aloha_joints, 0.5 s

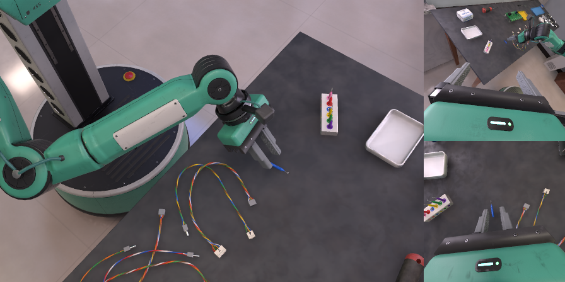R joints 58 14 -62 89 -151 84 53, 714 -8 53, 57 7 -82, 11 -99 0, 26. L joints 32 64 -3 106 -76 80 -14, 570 391 270, 43 -66 -62, -71 -67 23, 110. Torso joints 576. Camera 934 -374 853, -36 35 -87, 77 64 -6
[0.554, 1.125, -0.060, 1.849, -1.330, 1.403, -0.250, 1.00, 1.016, 0.252, -1.086, 1.546, -2.633, 1.470, 0.924, 0.23, 0.576]

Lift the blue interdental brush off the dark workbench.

[0.555, 1.125, -0.060, 1.850, -1.329, 1.403, -0.249, 1.00, 1.017, 0.238, -1.164, 1.470, -2.641, 1.378, 0.964, 0.23, 0.575]
